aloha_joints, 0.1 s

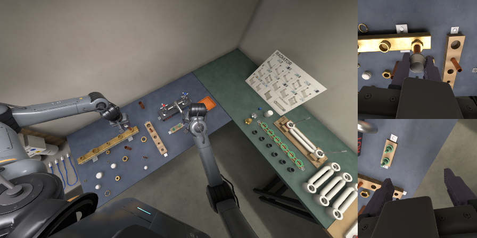R joints 19 -9 -37 84 17 -106 22, 462 33 231, 0 0 -100, 0 -100 0, 94. L joints 45 77 -82 105 -57 -18 153, 322 444 167, 0 0 -100, 65 -76 0, 28. Torso joints 637. Base. Head 22 69. Camera 212 21 944, 34 14 -93, 37 -93 0
[0.787, 1.348, -1.434, 1.837, -0.987, -0.314, 2.662, 0.30, 0.338, -0.164, -0.653, 1.468, 0.295, -1.846, 0.383, 1.00, 0.637, 0.000, 0.000, 0.000, 0.382, 1.199]

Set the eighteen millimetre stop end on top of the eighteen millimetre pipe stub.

[0.779, 1.342, -1.438, 1.838, -0.977, -0.322, 2.662, 0.00, 0.338, -0.164, -0.653, 1.468, 0.295, -1.846, 0.382, 1.00, 0.637, 0.000, 0.000, 0.000, 0.384, 1.199]
